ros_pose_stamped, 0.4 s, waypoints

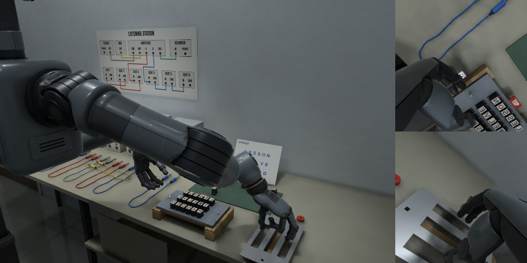R 483 -513 55, 0 0 -100, 10 -99 0, 63, tips 17 7 124, 27 86 125, 6 86 125, -13 40 66. L 424 -94 125, 10 -86 -49, 5 -49 87, 46, tips 17 -16 124, 26 -78 125, 6 -78 125, -15 -79 121. Base. Camera -225 -776 607, 75 59 -31, 61 -79 -1
right_pose: {position: {x: 0.4829, y: -0.5127, z: 0.0553}, orientation: {x: -0.999, y: -0.052, z: -0.001, w: 0.002}}
right_gripper: {position: 0.0625}
right_thumb: {thumb_x: 0.0167, thumb_y: 0.0072, thumb_z: 0.1237}
right_index: {index_x: 0.0271, index_y: 0.0861, index_z: 0.1248}
right_middle: {middle_x: 0.0056, middle_y: 0.0864, middle_z: 0.1247}
right_ring: {ring_x: -0.0131, ring_y: 0.0402, ring_z: 0.0664}
left_pose: {position: {x: 0.4240, y: -0.0938, z: 0.1253}, orientation: {x: 0.863, y: 0.049, z: 0.032, w: 0.502}}
left_gripper: {position: 0.0458}
left_thumb: {thumb_x: 0.0172, thumb_y: -0.0158, thumb_z: 0.1237}
left_index: {index_x: 0.0264, index_y: -0.0781, index_z: 0.1246}
left_middle: {middle_x: 0.0056, middle_y: -0.0782, middle_z: 0.1246}
left_ring: {ring_x: -0.0154, ring_y: -0.0786, ring_z: 0.1211}
base: {forward: 0.0000, left: 0.0000, turn_left: 0.000}

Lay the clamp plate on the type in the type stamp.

right_pose: {position: {x: 0.4826, y: -0.5088, z: 0.0215}, orientation: {x: -0.999, y: -0.048, z: 0.000, w: 0.002}}
right_gripper: {position: 0.0627}
right_thumb: {thumb_x: 0.0168, thumb_y: 0.0070, thumb_z: 0.1236}
right_index: {index_x: 0.0272, index_y: 0.0860, index_z: 0.1249}
right_middle: {middle_x: 0.0056, middle_y: 0.0866, middle_z: 0.1246}
right_ring: {ring_x: -0.0132, ring_y: 0.0402, ring_z: 0.0661}
left_pose: {position: {x: 0.4239, y: -0.0933, z: 0.1255}, orientation: {x: 0.863, y: 0.049, z: 0.033, w: 0.501}}
left_gripper: {position: 0.0460}
left_thumb: {thumb_x: 0.0173, thumb_y: -0.0155, thumb_z: 0.1237}
left_index: {index_x: 0.0265, index_y: -0.0778, index_z: 0.1249}
left_middle: {middle_x: 0.0056, middle_y: -0.0781, middle_z: 0.1247}
left_ring: {ring_x: -0.0157, ring_y: -0.0782, ring_z: 0.1211}
